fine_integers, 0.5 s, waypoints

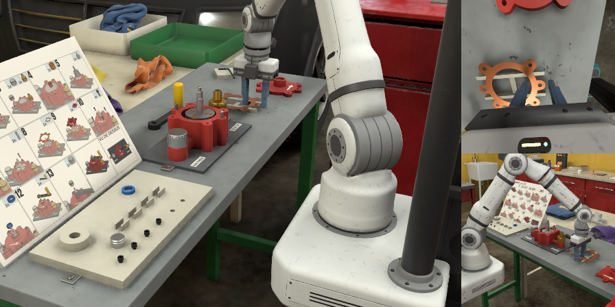R 420 -371 4, 0 0 -100, -100 0 0, 42. Camera -94 989 558, 35 -83 -44, -92 -40 1
41995,-37115,446,-22224,22150,2,4245

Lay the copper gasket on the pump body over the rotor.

41967,-37124,349,-22222,22150,-13,244
